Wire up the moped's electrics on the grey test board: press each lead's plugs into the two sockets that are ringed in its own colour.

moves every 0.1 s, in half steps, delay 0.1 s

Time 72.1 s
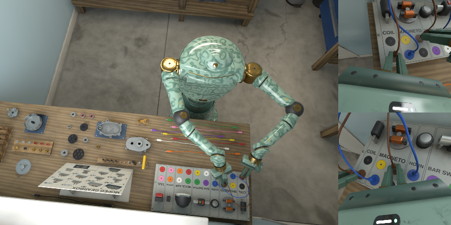C570 R584855267530571436409501459011e518802352 L611854276469571436410500543011e676800363

R500508500 L500508500
hold
hold
hold
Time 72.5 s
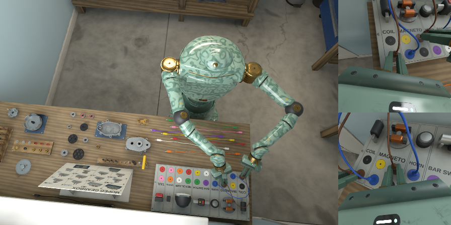C570 R584856267530571436409501459011e518803352 L611854276469570436410500543011e676800363

L500518500
L498530501
L497532499
R500508500 L497534497
R502518499 L497528499
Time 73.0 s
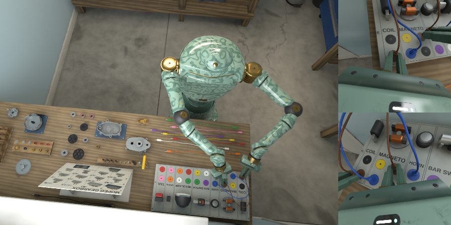C570 R584856267530571436409501459011e518803353 L611857276469569435410500543011e676802363

R501530497 L497526499
R503534497503500501500 L497522499
R502536495 L497516499
L498510501
